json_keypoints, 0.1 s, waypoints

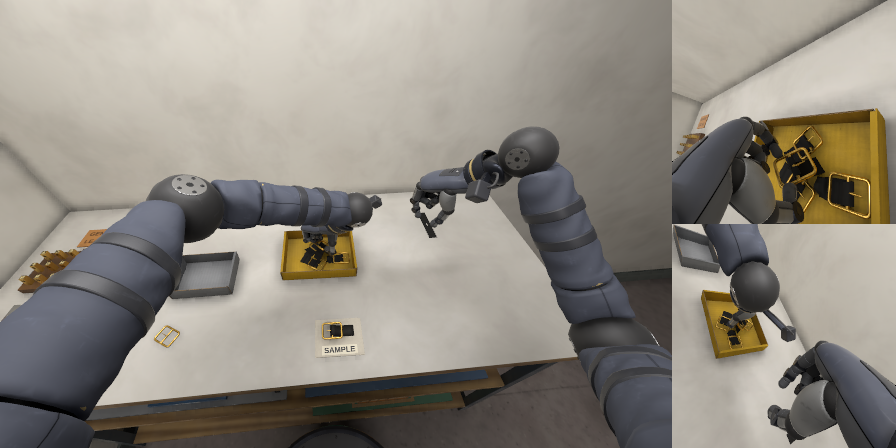R 536 -197 221, 0 0 -100, 70 71 0, 12, tips 15 27 124, 16 66 125, 6 44 74, -10 40 66, -22 39 60. L 591 45 49, -15 13 -98, -72 -69 2, 21, tips 18 -21 107, 17 -70 108, 6 -45 63, -10 -44 56, -22 -42 50. Base. Head 0 46. Camera 131 1 621, 69 0 -72, 0 -100 0
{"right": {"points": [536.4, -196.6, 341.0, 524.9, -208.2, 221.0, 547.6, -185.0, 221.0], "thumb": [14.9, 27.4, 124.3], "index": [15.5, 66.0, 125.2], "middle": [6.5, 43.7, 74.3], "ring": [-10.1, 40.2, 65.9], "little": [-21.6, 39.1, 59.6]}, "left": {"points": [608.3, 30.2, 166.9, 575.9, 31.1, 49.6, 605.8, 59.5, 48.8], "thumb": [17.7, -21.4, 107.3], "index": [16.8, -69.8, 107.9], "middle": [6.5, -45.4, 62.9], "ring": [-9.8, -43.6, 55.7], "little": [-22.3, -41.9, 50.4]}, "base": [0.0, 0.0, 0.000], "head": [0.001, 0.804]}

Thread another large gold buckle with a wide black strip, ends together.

{"right": {"points": [536.3, -196.9, 341.0, 524.6, -208.7, 221.0, 547.7, -185.2, 221.0], "thumb": [14.8, 27.2, 123.7], "index": [14.9, 66.8, 125.1], "middle": [5.7, 43.7, 74.1], "ring": [-10.1, 40.2, 65.8], "little": [-21.3, 38.8, 58.8]}, "left": {"points": [616.9, 16.7, 167.3, 591.4, 21.4, 49.4, 610.2, 39.3, 49.0], "thumb": [17.7, -28.2, 104.3], "index": [18.3, -60.9, 104.7], "middle": [6.5, -44.5, 63.7], "ring": [-9.9, -43.8, 55.5], "little": [-22.1, -41.9, 50.3]}, "head": [0.001, 0.798]}
